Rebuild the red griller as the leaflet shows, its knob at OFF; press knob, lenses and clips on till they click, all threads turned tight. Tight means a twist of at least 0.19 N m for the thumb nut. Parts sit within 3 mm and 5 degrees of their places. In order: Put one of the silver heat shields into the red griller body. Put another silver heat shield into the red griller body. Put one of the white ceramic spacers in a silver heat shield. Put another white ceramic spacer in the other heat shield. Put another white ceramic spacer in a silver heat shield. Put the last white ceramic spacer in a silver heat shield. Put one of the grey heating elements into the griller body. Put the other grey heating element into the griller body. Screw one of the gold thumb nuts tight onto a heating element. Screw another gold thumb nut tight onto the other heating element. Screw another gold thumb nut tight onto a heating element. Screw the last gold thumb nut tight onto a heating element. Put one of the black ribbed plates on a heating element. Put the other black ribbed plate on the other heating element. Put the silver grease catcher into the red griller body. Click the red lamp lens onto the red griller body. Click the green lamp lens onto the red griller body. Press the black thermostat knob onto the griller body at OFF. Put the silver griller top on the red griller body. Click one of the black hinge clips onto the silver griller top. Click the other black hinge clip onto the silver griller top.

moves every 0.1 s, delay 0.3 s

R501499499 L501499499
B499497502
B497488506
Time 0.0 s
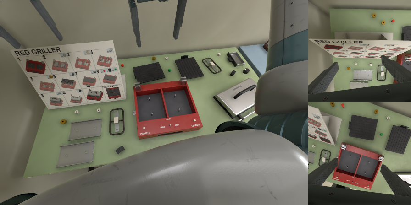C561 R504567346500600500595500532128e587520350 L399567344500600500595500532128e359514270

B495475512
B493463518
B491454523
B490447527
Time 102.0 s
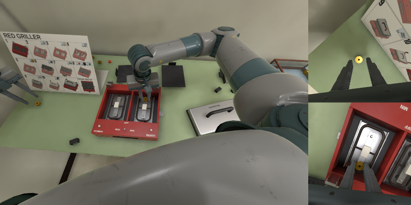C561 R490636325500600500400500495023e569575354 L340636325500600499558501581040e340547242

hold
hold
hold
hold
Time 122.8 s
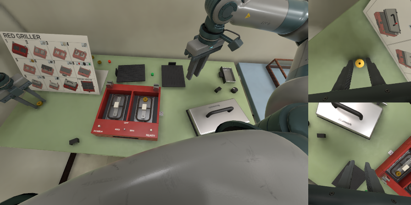C561 R544603336500600500413500451030e628551331 L343646324500600500552500585038e340550243

L500499499500500500491
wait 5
L500499499
hold
hold
L505491499
L512482497500499500500
L527476495500498500500
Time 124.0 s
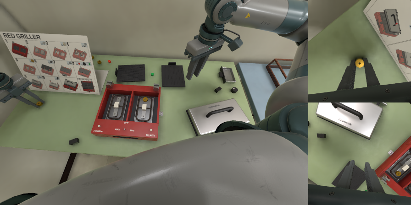C561 R544603336500600500413500451030e628551331 L343646324500600500552500585023e340550243

L542475492500497500500
L555478491500497500500e501490503
L561483490500496500500e502491507
L563486490500496499500e503491510
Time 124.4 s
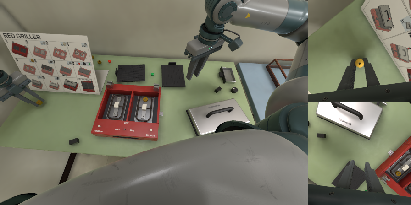C561 R544603336500600500413500451030e628551331 L349640323499600500551500586023e340549241

L563487489499496499500
L563486489499496499500
L564486489499496499500
L563486489500496499500
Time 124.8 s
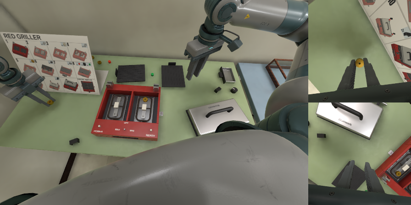C561 R544603336500600500413500451030e628551331 L370634319499600501547500588023e340545242

L563487489500497499500e511494529
L563487489500497499500e513491532
L564487489500496499500
L563486489500496499500
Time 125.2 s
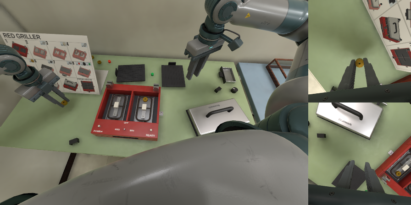C561 R544603336500600500413500451030e628551331 L390630316499600500543500590023e342543249

L563486489499496499500
L562486489499497499500
L562488489500497499500
L561490489500496499500e535491547
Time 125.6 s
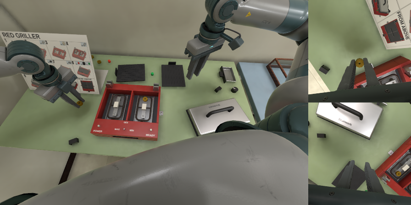C561 R544602336500600500413500451030e628550331 L416624312499600501538500592023e347539262

L558494490500496499500
L549502491500497499500
L538512493500498499500
L523522494
